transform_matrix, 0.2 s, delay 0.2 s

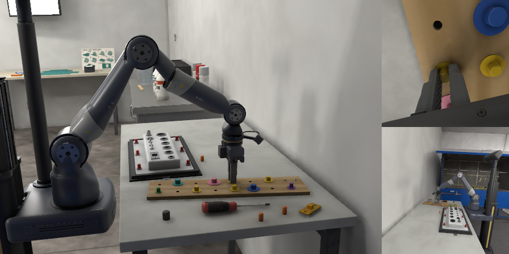R 564 -26 26, -1 0 -100, -1 -100 0, 13. Base. Camera 237 -1196 531, 16 95 -26, 99 -17 -3
matrix: 1.000 -0.014 -0.008 0.564 -0.014 -1.000 0.005 -0.026 -0.008 -0.004 -1.000 0.026; gripper: 0.013
base: 0.000 0.000 0.000

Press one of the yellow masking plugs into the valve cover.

matrix: 1.000 -0.015 -0.006 0.554 -0.015 -1.000 0.005 -0.003 -0.006 -0.005 -1.000 0.065; gripper: 0.000
